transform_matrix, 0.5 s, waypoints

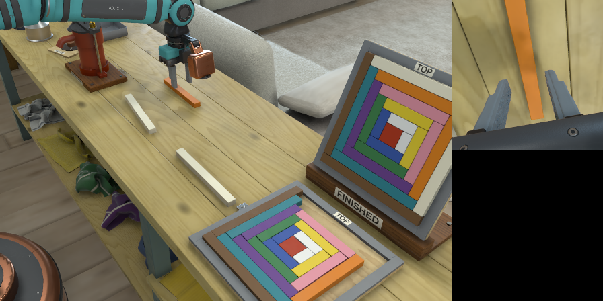R 797 120 52, 1 0 -100, 99 16 1, 42. Base. Camera 329 -1047 719, 37 71 -60, 88 -47 -1
matrix: -0.158 0.987 0.007 0.797 0.987 0.158 -0.002 0.120 -0.003 0.006 -1.000 0.052; gripper: 0.042
base: 0.000 0.000 0.000

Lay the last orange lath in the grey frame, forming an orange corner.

matrix: -0.110 0.994 -0.004 0.797 0.994 0.110 0.000 0.133 0.000 -0.004 -1.000 0.042
